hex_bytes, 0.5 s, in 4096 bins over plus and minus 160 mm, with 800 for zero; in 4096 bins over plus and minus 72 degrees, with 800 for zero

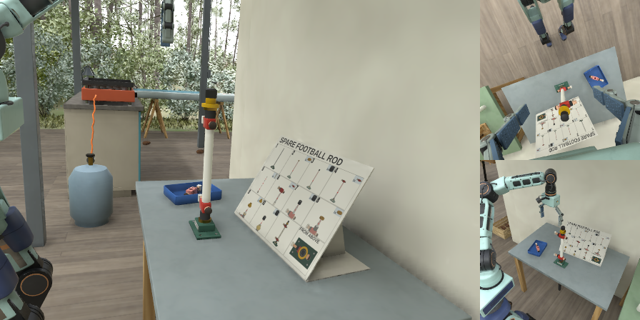R -192 -57 964, 0 100 0, -24 0 97, 138. Base. Camera 453, 2 23 97, 100 -7 0

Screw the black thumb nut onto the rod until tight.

done
